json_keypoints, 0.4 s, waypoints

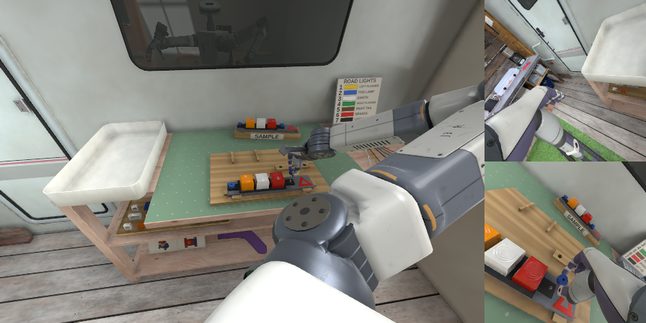R 208 -631 77, 1 -2 -100, 64 -77 2, 10, tips 15 30 124, 15 64 125, 7 45 63, -10 42 56, -22 42 51. L 625 3 258, 0 0 -100, -100 0 0, 96, tips 15 12 123, 21 -106 124, 4 -106 125, -13 -107 122, -28 -104 102. Base. Head -59 39. Camera 94 -73 552, 40 -67 -62, -86 -52 0
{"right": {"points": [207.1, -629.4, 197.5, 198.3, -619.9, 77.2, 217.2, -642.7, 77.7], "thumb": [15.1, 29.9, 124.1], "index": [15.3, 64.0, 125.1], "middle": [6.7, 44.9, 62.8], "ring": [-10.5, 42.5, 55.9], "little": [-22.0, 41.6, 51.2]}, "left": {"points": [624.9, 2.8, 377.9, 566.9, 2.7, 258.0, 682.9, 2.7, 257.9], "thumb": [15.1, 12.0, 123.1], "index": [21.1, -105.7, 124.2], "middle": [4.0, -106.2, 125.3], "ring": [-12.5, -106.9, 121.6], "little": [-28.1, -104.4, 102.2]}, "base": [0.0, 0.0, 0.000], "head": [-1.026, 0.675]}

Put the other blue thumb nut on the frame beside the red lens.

{"right": {"points": [202.9, -611.4, 189.5, 197.2, -605.1, 69.4, 209.9, -620.5, 69.6], "thumb": [16.0, 39.6, 121.6], "index": [17.1, 53.2, 122.2], "middle": [6.7, 45.0, 62.7], "ring": [-10.7, 42.8, 55.5], "little": [-21.4, 41.1, 51.6]}, "left": {"points": [625.0, 2.3, 377.9, 567.0, 2.2, 257.9, 683.0, 2.3, 257.9]}, "base": [0.0, 0.1, 0.000]}
